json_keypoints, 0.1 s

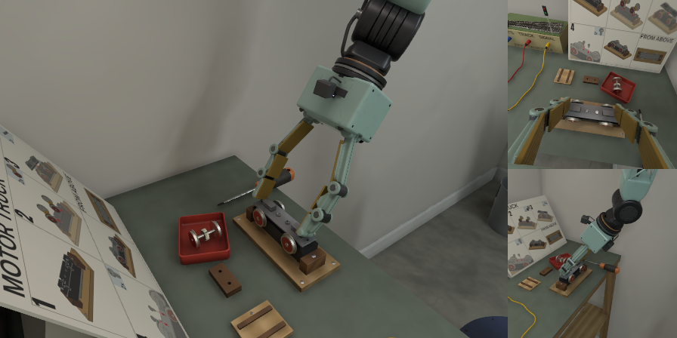R 655 -431 90, 57 0 -82, 1 -100 0, 111. Camera 976 -64 477, -48 -69 -54, -82 57 0
{"arm": {"points": [586.5, -431.8, 188.8, 653.9, -366.0, 89.8, 655.6, -496.6, 90.4]}}

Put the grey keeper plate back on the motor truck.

{"arm": {"points": [586.2, -431.7, 187.5, 653.8, -370.3, 88.6, 655.3, -492.2, 89.1]}}
